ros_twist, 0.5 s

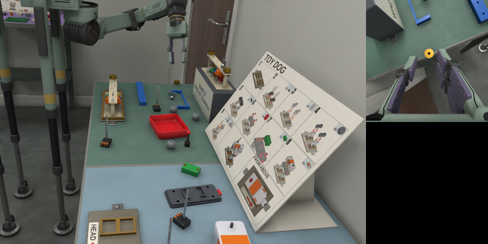R 613 -122 98, 0 -51 -86, -92 34 -21, 35. Base. Camera 366 -1424 497, 20 86 -46, 98 -17 10

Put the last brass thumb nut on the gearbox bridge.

twist: {linear: {x: 0.000, y: -0.054, z: -0.017}, angular: {x: 0.72, y: 0.29, z: 0.85}}
gripper: {position: 0.036}
cmd_vel: {linear: {x: 0.000, y: 0.000}, angular: {z: 0.000}}
